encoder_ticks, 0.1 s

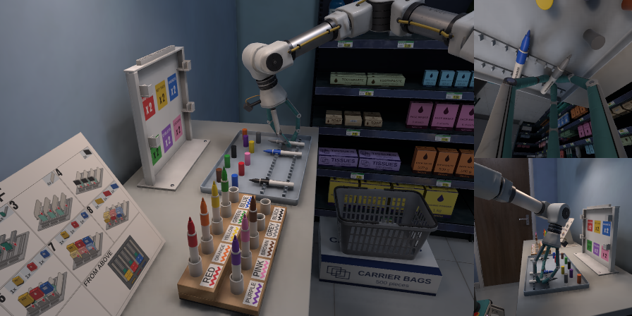R joints 117 54 -124 96 104 -92 130, 535 -425 22, -32 -15 -94, -5 -98 17, 13, tips 0 -15 200, 9 8 199, -8 7 198. Torso joints 258. Base. Camera 450 578 487, 22 -86 -46, -97 -24 -3
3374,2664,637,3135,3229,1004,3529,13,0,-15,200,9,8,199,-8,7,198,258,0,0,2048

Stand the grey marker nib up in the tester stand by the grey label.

3379,2665,638,3136,3231,999,3528,0,0,1,194,-2,-3,193,4,-4,192,258,0,0,2048
